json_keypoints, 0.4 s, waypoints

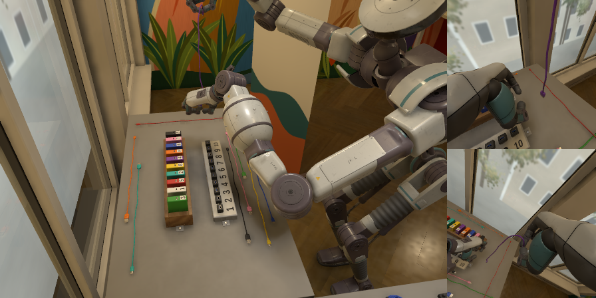R 693 -349 505, 0 0 -100, 100 1 0, 0, tips 22 47 134, 28 67 137, 9 55 79. L 729 -233 149, -4 -41 -91, -98 17 -4, 10, tips 24 -37 133, 26 -80 136, 9 -54 93. Base. Camera 811 942 880, -12 -78 -61, -99 15 0
{"right": {"points": [692.6, -348.5, 624.9, 683.0, -348.9, 504.9, 703.0, -348.8, 504.9], "thumb": [22.3, 47.3, 133.6], "index": [27.6, 67.0, 136.7], "middle": [8.7, 55.1, 79.4]}, "left": {"points": [733.4, -183.8, 258.4, 714.4, -230.4, 148.4, 744.0, -235.7, 149.6], "thumb": [24.0, -36.8, 133.3], "index": [25.8, -80.2, 135.7], "middle": [8.8, -54.4, 92.8]}, "base": [0.0, 0.0, 0.000]}

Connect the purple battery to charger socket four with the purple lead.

{"right": {"points": [692.5, -348.0, 625.3, 682.8, -348.4, 505.2, 703.0, -348.3, 505.3], "thumb": [28.2, 71.7, 118.0], "index": [32.9, 43.9, 119.7], "middle": [8.7, 55.1, 79.3]}, "left": {"points": [734.0, -186.3, 257.4, 715.1, -229.4, 146.0, 744.9, -234.9, 147.2], "thumb": [24.1, -36.2, 133.5], "index": [25.8, -80.0, 135.2], "middle": [8.8, -54.5, 93.0]}, "base": [0.0, -0.1, 0.000]}
